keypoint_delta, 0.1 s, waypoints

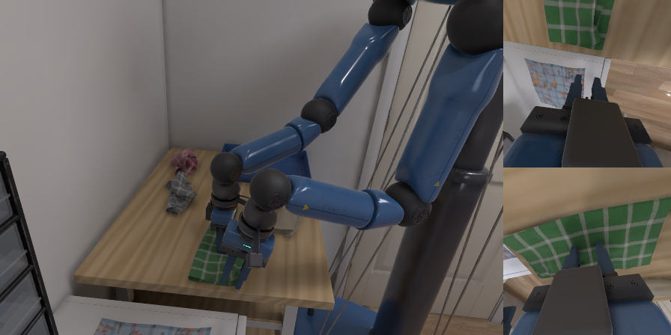R -36 569 694, 0 100 0, 15 0 99, 33. L -6 510 515, -26 96 0, 95 26 -18, 22. Base. Camera 583, 3 44 90, 100 -6 0

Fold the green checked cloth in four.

R500501500501500504499500495 L500500500 B500500500
